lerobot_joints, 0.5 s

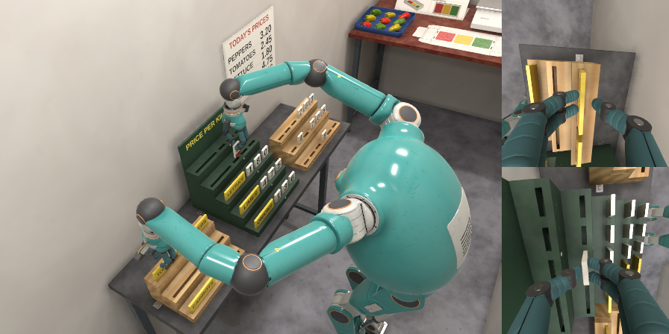R joints 137 28 -94 57 118 -90 -124, 564 36 225, 4 -1 -100, -100 1 -4, 3, tips 0 -10 145, 12 10 147, -12 10 146. L joints 87 99 -56 82 -80 88 7, 513 526 176, 16 0 -99, 99 -1 16, 18, tips 0 18 145, 12 -17 147, -12 -17 146. Torso joints 416. Base. Camera -150 945 1191, 43 -59 -68, -85 -53 -7
{"right_j1.pos": 136.8, "right_j2.pos": 27.9, "right_j3.pos": -94.4, "right_j4.pos": 57.4, "right_j5.pos": 118.1, "right_j6.pos": -90.0, "right_j7.pos": -123.8, "right_grip.pos": 2, "right_thumb_x.pos": 0.0, "right_thumb_y.pos": -10.1, "right_thumb_z.pos": 145.1, "right_index_x.pos": 11.5, "right_index_y.pos": 9.6, "right_index_z.pos": 146.9, "right_middle_x.pos": -11.5, "right_middle_y.pos": 10.4, "right_middle_z.pos": 146.2, "left_j1.pos": 86.8, "left_j2.pos": 98.8, "left_j3.pos": -56.0, "left_j4.pos": 81.7, "left_j5.pos": -80.0, "left_j6.pos": 88.4, "left_j7.pos": 7.0, "left_grip.pos": 14, "left_thumb_x.pos": 0.0, "left_thumb_y.pos": 17.9, "left_thumb_z.pos": 145.2, "left_index_x.pos": 11.5, "left_index_y.pos": -16.9, "left_index_z.pos": 146.8, "left_middle_x.pos": -11.5, "left_middle_y.pos": -17.1, "left_middle_z.pos": 146.3, "t1.pos": 415.7, "forward.pos": 0.0, "left.pos": 0.0, "turn_left.pos": 0.0}

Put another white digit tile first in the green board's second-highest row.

{"right_j1.pos": 136.2, "right_j2.pos": 25.8, "right_j3.pos": -94.2, "right_j4.pos": 54.9, "right_j5.pos": 117.6, "right_j6.pos": -90.0, "right_j7.pos": -124.2, "right_grip.pos": 0, "right_thumb_x.pos": 0.0, "right_thumb_y.pos": 1.4, "right_thumb_z.pos": 140.1, "right_index_x.pos": 11.5, "right_index_y.pos": -1.2, "right_index_z.pos": 142.8, "right_middle_x.pos": -11.5, "right_middle_y.pos": 1.4, "right_middle_z.pos": 142.2, "left_j1.pos": 86.7, "left_j2.pos": 98.8, "left_j3.pos": -56.0, "left_j4.pos": 81.7, "left_j5.pos": -79.9, "left_j6.pos": 88.3, "left_j7.pos": 7.0, "left_grip.pos": 14, "left_thumb_x.pos": 0.0, "left_thumb_y.pos": 17.3, "left_thumb_z.pos": 145.5, "left_index_x.pos": 11.5, "left_index_y.pos": -16.2, "left_index_z.pos": 146.6, "left_middle_x.pos": -11.5, "left_middle_y.pos": -17.2, "left_middle_z.pos": 146.3, "t1.pos": 415.7, "forward.pos": 0.0, "left.pos": 0.0, "turn_left.pos": 0.0}
